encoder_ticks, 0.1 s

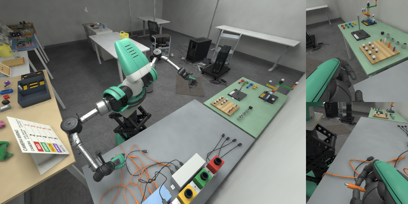R joints 107 108 -113 99 129 -92 -67, 246 -436 866, -45 22 -86, 44 90 0, 0, tips 18 35 106, 19 55 108, 7 45 63, -10 43 56, -22 42 51. L joints 60 117 -55 131 -121 55 -69, 438 473 990, 44 -20 -87, -42 -91 0, 14, tips 17 -27 107, 17 -68 108, 6 -43 74, -10 -40 66, -21 -39 59. Torso joints 213. Base. Camera 641 -643 1748, -38 63 -68, 84 54 2
3270,3281,768,3173,3520,1005,1283,0,18,35,106,19,55,108,7,45,63,-10,43,56,-22,42,51,2736,3375,1425,3535,674,2668,1263,14,17,-27,107,17,-68,108,6,-43,74,-10,-40,66,-21,-39,59,213,0,0,2048

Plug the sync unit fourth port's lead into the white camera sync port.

3270,3284,772,3182,3518,1005,1290,0,18,40,104,20,50,105,7,45,62,-11,44,55,-22,42,51,2736,3379,1420,3532,676,2661,1260,13,17,-27,107,17,-68,108,6,-43,74,-10,-40,66,-21,-39,59,212,17,-29,2106
